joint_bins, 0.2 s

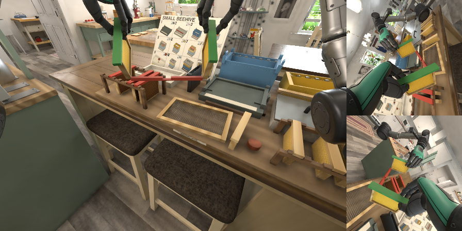R joints 95 18 -23 69 80 -101 -50, 594 -101 1202, 34 16 -93, 1 98 17, 15, tips 15 30 124, 21 60 126, 4 61 126, -12 61 122, -28 56 109. L joints 92 29 -28 77 87 -97 -50, 589 141 1187, 38 -14 -91, -4 99 -17, 0, tips 15 -39 123, 21 -53 124, 5 -53 125, -12 -52 120, -27 -52 110. Torso joints 201. Base. Head 0 30. Camera 169 0 1258, 76 0 -64, 0 -100 0

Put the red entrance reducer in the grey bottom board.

128 128 128 128 128 128 128 0 128 128 128 128 128 128 128 128 128 128 128 128 128 128 128 128 128 128 128 128 128 128 0 128 128 128 128 128 128 128 128 128 128 128 128 128 128 128 128 128 128 126 128 128
